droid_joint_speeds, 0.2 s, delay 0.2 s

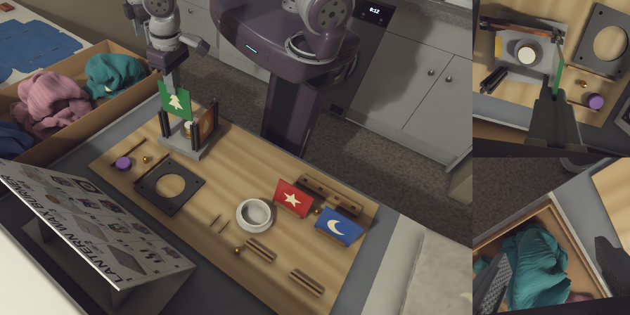R joints 21 22 23 127 0 9 -21, 313 -289 206, 0 0 -100, 0 100 0, 94. L joints -27 12 39 99 0 31 -35, 368 35 243, -1 1 -100, 88 48 0, 3. Torso joints 812. Base. Camera 595 617 720, -39 -50 -78, -83 56 6

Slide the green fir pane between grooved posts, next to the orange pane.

[0.00, 0.00, 0.00, 0.00, 0.00, 0.00, 0.00, 0.00, 0.00, 0.04, 0.03, -0.01, 0.00, -0.05, 0.00, 1.00, 0.000, 0.000, 0.000, 0.00]
